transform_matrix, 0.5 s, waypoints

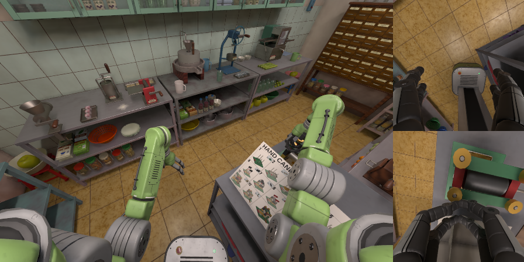R 518 -483 170, -1 0 -100, -75 -67 1, 0, tips 17 -3 140, 18 4 141, -18 4 146, -18 -5 145. L 435 149 88, 0 0 -100, 0 -100 0, 126, tips 18 74 147, 18 -74 147, -18 -74 147, -18 74 147. Base. Camera 113 2 712, 69 1 -72, 1 -100 0
right matrix: 0.665 -0.746 -0.012 0.518 -0.746 -0.665 0.002 -0.483 -0.010 0.008 -1.000 0.170; gripper: 0.000; thumb: 0.017 -0.003 0.140; index: 0.018 0.004 0.141; middle: -0.018 0.004 0.146; ring: -0.018 -0.005 0.145
left matrix: 1.000 0.000 -0.002 0.435 0.000 -1.000 -0.001 0.149 -0.002 0.001 -1.000 0.088; gripper: 0.126; thumb: 0.018 0.074 0.147; index: 0.018 -0.074 0.147; middle: -0.018 -0.074 0.147; ring: -0.018 0.074 0.147
base: 0.000 0.000 0.000

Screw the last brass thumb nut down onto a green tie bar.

right matrix: 0.646 -0.763 -0.005 0.522 -0.763 -0.646 0.000 -0.485 -0.003 0.003 -1.000 0.174; gripper: 0.004; thumb: 0.018 -0.005 0.146; index: 0.018 0.014 0.146; middle: -0.018 0.004 0.147; ring: -0.018 -0.004 0.146
left matrix: 1.000 0.000 -0.001 0.435 0.000 -1.000 0.001 0.149 -0.001 -0.001 -1.000 0.088
base: 0.000 0.000 -0.001
